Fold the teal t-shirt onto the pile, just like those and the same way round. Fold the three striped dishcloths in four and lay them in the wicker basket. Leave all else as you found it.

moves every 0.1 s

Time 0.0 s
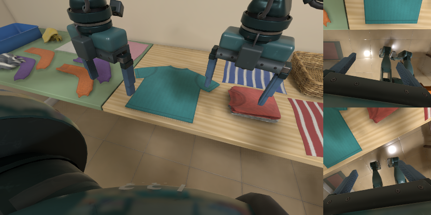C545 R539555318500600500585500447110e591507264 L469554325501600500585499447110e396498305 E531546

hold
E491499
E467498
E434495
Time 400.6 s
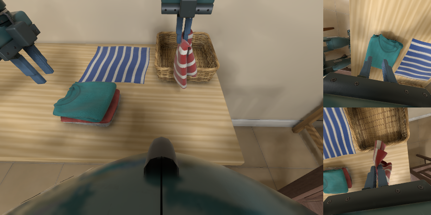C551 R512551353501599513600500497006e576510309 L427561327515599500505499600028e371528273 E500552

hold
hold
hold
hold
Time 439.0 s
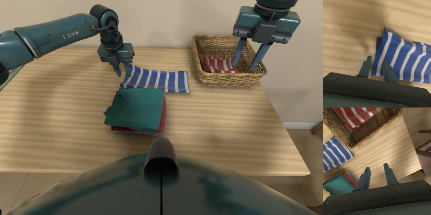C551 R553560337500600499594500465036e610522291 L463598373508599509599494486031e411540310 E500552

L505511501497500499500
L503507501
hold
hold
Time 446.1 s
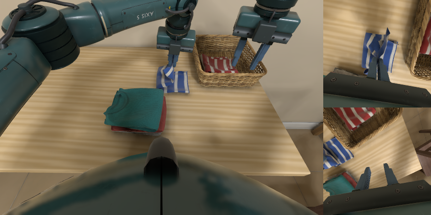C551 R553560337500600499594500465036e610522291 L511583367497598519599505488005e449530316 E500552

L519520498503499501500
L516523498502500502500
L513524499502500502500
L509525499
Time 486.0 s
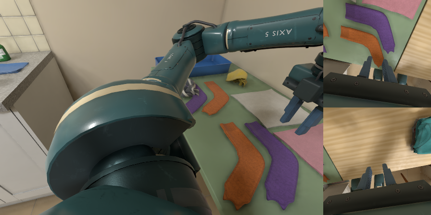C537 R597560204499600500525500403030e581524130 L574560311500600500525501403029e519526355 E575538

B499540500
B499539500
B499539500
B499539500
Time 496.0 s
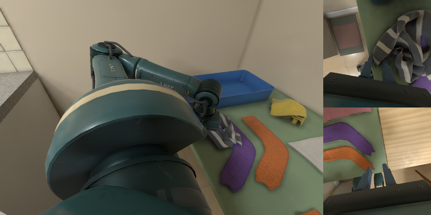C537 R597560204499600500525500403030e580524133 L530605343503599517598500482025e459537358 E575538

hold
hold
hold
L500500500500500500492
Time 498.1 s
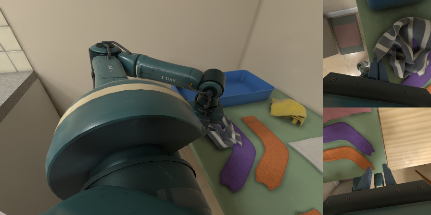C537 R597560204499600500525500403030e580524133 L532598345503599515599500483002e459537358 E575538

L507475505498499500500
L508476505498498500500
L509477505498498500500
L510477505498499500500
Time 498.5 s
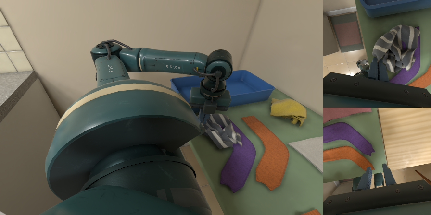C537 R597560204499600500525500403030e580524133 L535587347502599513599500485002e462537359 E575538

L511477506498499500500
L511477506498498500500
L512477505498498500500
L512477505498499501500
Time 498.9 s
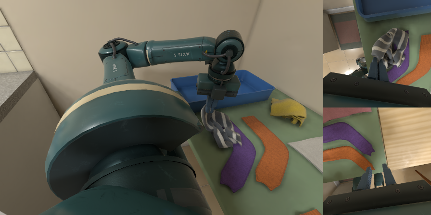C537 R597560204499600500525500403030e580524133 L540577349502600510599499487002e468537361 E575538

L511477504498499501500
L510477503498498500500
L509476502498498500500
L509476501498498500500
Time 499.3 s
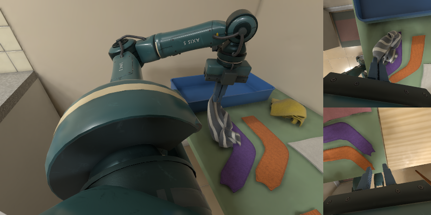C537 R597560204499600500525500403030e580524133 L545567351501600507599500489002e475536363 E575538

L509476501498498500500
L509476501498497500500
L508476501498497500500e515492500
L508477501498498500500e512487500
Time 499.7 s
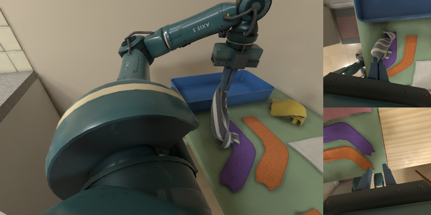C537 R597560204499600500525500403030e580524133 L548557351501600504600500493002e481534363 E575538

L507478500498498500500e508484499
L506481500498498500500e506481498
L504485500
L503488500
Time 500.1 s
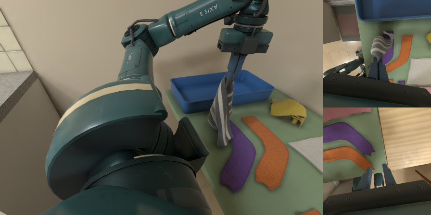C537 R597560204499600500525500403030e580524133 L551549351500600501600500495002e484527363 E575538

L501494500500499500500
L501497500
hold
hold
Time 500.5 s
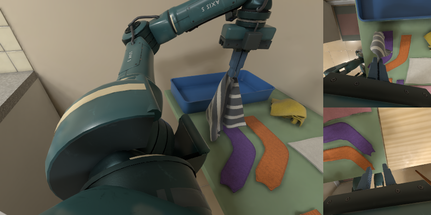C537 R597559204499600500525500403030e580524133 L551547351500600501600500496002e485525363 E575538

hold
hold
hold
hold
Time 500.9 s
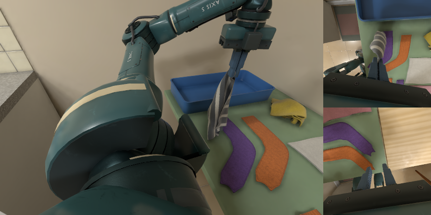C537 R597560204499600500525500403030e580524133 L551547351500600501600500496002e485525363 E575538

hold
hold
hold
hold
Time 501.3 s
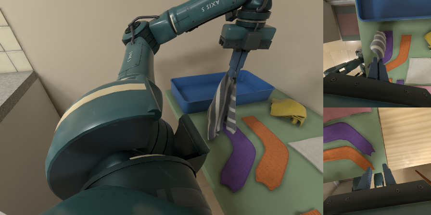C537 R597560204499600500525500403030e580524133 L551547351500600501600500496002e485525363 E575538

hold
hold
hold
hold
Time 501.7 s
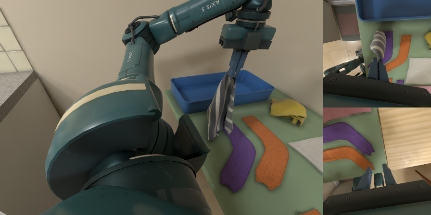C537 R597560204499600500525500403030e580524133 L551547351500600501600500496002e485525363 E575538

hold
hold
hold
hold
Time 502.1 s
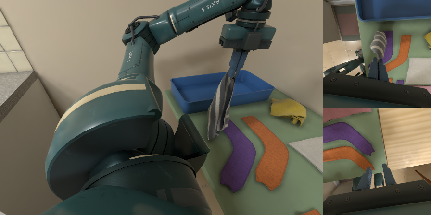C537 R597560204499600500525500403030e580524133 L551547351500600501600500496002e485525363 E575538

hold
hold
hold
hold
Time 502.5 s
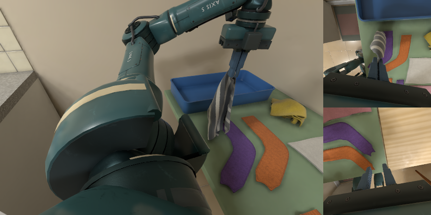C537 R597560204499600500525500403030e580524133 L551547351500600501600500496002e485525363 E575538

hold
hold
hold
hold
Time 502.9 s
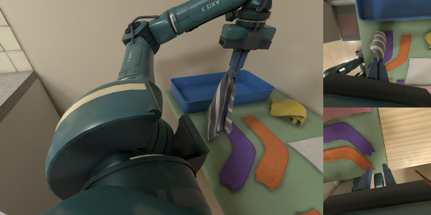C537 R597560204499600500525500403030e580524133 L551547351500600501600500496002e485525363 E575538

L500491500499497500500
L501482500499492500500
L501476499500488500500
L501477499500485500500
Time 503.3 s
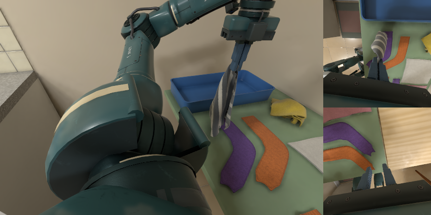C537 R597560204499600500525500403030e580524133 L552541351500600500600500506002e485520362 E575538

L501478499500482500500
L501479499500481500500
L501478499501481500500
L501478498501481500500
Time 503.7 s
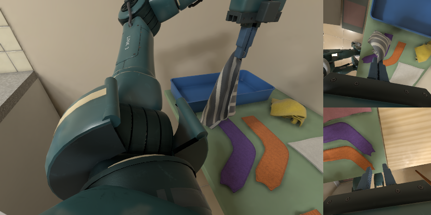C537 R597560204499600500525500403030e580524133 L552532351500600500595500532002e485511359 E575538

L502478498500481500500
L502478498500481500500
L502477497500481500500
L502476496500481500500
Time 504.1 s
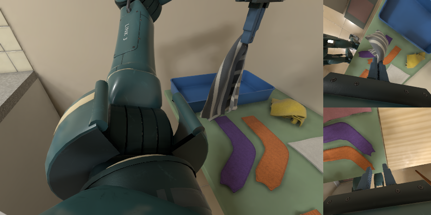C537 R597560204499600500525500403030e580524133 L553522350500600499582500557002e486502355 E575538

L502477496501481500500
L502479496501481500500
L503481495500481500500
L503484494500481500500
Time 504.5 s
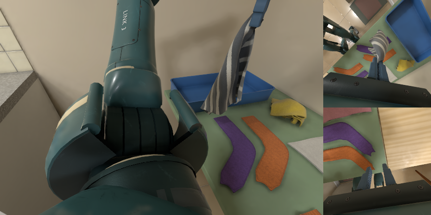C537 R597560204499600500525500403030e580524133 L554513348500600500563500578002e487493349 E575538

L504488493500481500500
L505489492500481500500
L506490489500481500500
L506491487501481500500
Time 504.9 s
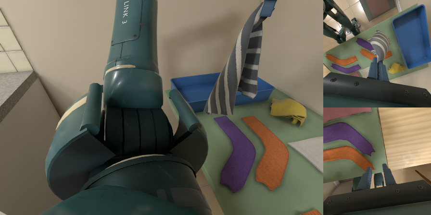C537 R597560204499600500525500403030e580524133 L556508345500600499539501592002e489488345 E575538

L507492486501481500500e507493495
L507493486500481500500e508496497
L508495485500481500500e508496496
L508496483500481500500e508497496
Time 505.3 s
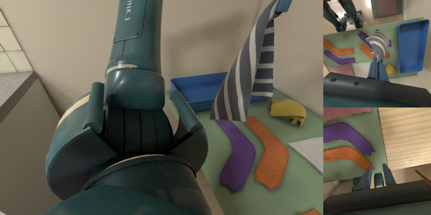C537 R597560204499600500525500403030e580524132 L558506338500600500512500599002e492485343 E575538

L508497482500481500500e509498497
L508498482500481500500e509498497
L508498481500481500500e509497496
L508498480500481500500e510497495
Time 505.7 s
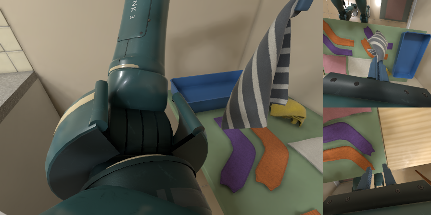C537 R597560203499600500525500403030e580524132 L562505331500600500484500599002e496484342 E575538

L509498478500481500500e510496494
L509499478500481500500
L509499478500481500500
L508499478500481500500e510496493
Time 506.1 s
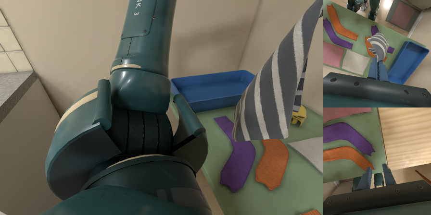C537 R597560204499600500525500403030e580524133 L565504321500600500457500590002e500481338 E575538

L508499478500481500500e510497494
L508500480500480500500
L508500480500480500500
L508500479500481500500
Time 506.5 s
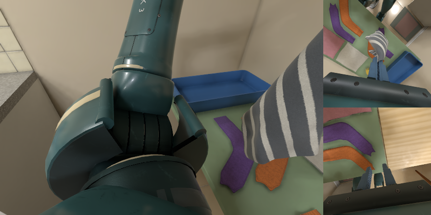C537 R597560204499600500525500403030e580524133 L569504312500600499433500574002e504479334 E575538

L508500479500481500500e509495491
L507499480500481500500e510497492
L507500480500481500500
L507500480500481500500
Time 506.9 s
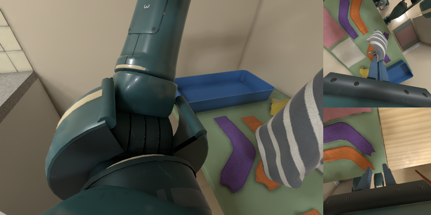C537 R597560203499600500525500403030e580524132 L572504304500600499415500553002e507477330 E575538

L507499481500481500500
L506499484500481499500e506495490
L505500486500481500500e507498494
L504501488500481500500e506498494
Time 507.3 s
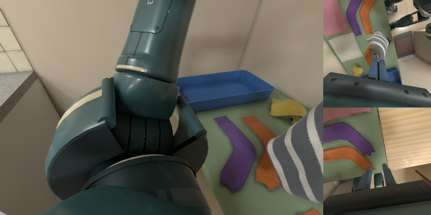C537 R597560204499600500525500403030e580524133 L574504296500600499404500527002e510474325 E575538

L503500490500482500500
L502500492500483500500
L501499494500486500500
L501500496500490500500e502500498
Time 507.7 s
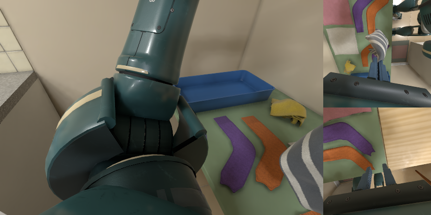C537 R597560204499600500525500403030e580524133 L575503293500600499400500503002e511473322 E575538

L501500498500495500500e503501500
L501500500500498500500e502501501
L500500500
hold
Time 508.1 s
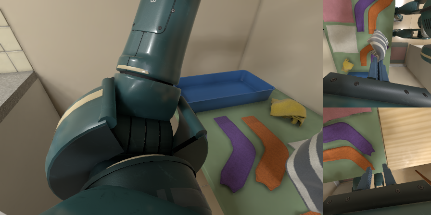C537 R597560204499600500525500403030e580524133 L575504292500600499400500498002e511473323 E575538

hold
E487498
E462496
E428493
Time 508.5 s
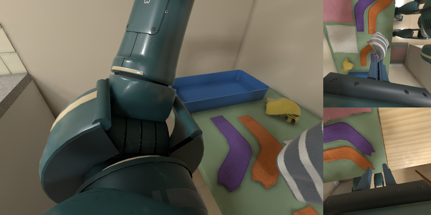C537 R598560208499600500530500405030e585524137 L572504296500600499400500493002e507473323 E572538

E395491
E369488
E355487
E352487
